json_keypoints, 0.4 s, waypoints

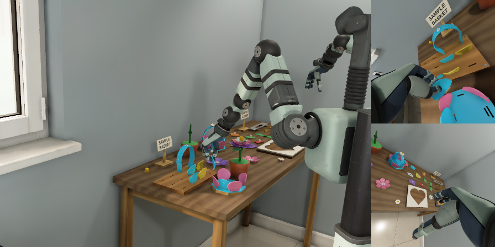R 535 -173 390, 0 0 -100, 100 0 0, 81, tips 13 -10 103, 18 89 104, 3 90 105, -11 90 102. L 423 340 119, -6 -16 -98, -41 -89 17, 0, tips 13 -33 104, 19 -45 105, 5 -43 106, -9 -36 47. Base. Camera -1032 910 653, 93 -29 -24, -28 -96 5
{"right": {"points": [535.1, -172.6, 510.4, 484.5, -172.6, 390.5, 585.1, -172.6, 390.2], "thumb": [12.5, -10.3, 103.3], "index": [17.8, 89.0, 104.3], "middle": [3.3, 89.6, 105.3], "ring": [-10.6, 89.9, 102.2]}, "left": {"points": [431.1, 359.5, 237.6, 419.3, 331.1, 121.2, 427.6, 348.9, 117.7], "thumb": [13.0, -33.2, 104.2], "index": [19.1, -45.0, 104.8], "middle": [5.5, -42.9, 105.5], "ring": [-8.5, -35.8, 47.0]}, "base": [0.0, 0.0, 0.000]}

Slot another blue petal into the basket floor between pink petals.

{"right": {"points": [535.1, -172.3, 510.5, 484.6, -172.3, 390.5, 585.2, -172.3, 390.4]}, "left": {"points": [431.5, 331.1, 209.4, 411.3, 309.3, 92.7, 425.2, 323.2, 89.4], "thumb": [13.7, -47.0, 98.7], "index": [17.8, -38.1, 102.1], "middle": [4.4, -35.6, 101.5], "ring": [-8.5, -35.5, 47.7]}, "base": [-0.1, -0.1, 0.000]}
